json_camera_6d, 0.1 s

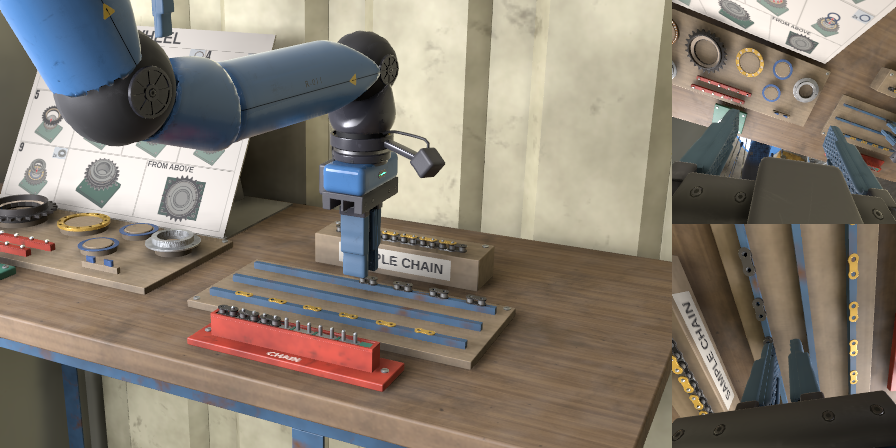R 28 44 1057, 0 95 31, -46 27 -84, 16. L -265 -250 1165, 0 95 31, 95 10 -29, 94. Base. Camera 420, 0 -95 -31
{"right": {"position": [0.028, 0.044, 1.057], "rotation": [0.887, 0.143, -0.440, -0.462, 0.274, -0.843], "gripper": 0.016}, "left": {"position": [-0.265, -0.250, 1.165], "rotation": [0.301, -0.298, 0.906, 0.954, 0.096, -0.285], "gripper": 0.094}, "base": [0.000, 0.000, 0.000]}

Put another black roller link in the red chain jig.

{"right": {"position": [0.036, 0.043, 1.071], "rotation": [0.887, 0.142, -0.440, -0.463, 0.281, -0.841], "gripper": 0.016}, "left": {"position": [-0.265, -0.250, 1.164], "rotation": [0.301, -0.298, 0.906, 0.954, 0.096, -0.285], "gripper": 0.094}, "base": [0.000, 0.000, 0.000]}
